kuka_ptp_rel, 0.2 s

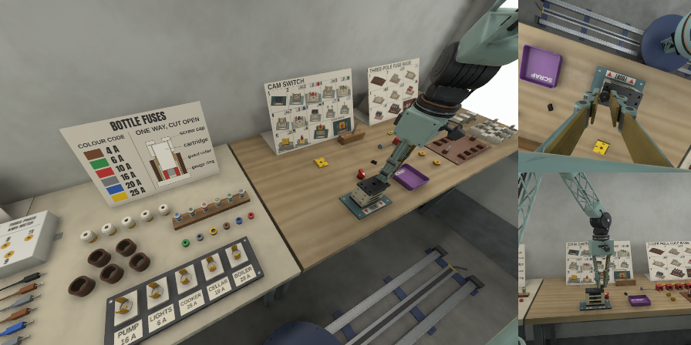R joints 2 20 120 0 40 122, 629 -21 129, 0 0 -100, -83 56 0, 23. Torso joints 22. Base. Camera 55 238 602, 65 24 -72, 35 -94 0

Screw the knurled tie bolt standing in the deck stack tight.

PTP_REL {A1 0.00, A2 0.01, A3 -0.01, A4 -0.01, A5 0.00, A6 17.43}
GRIP(13.9)
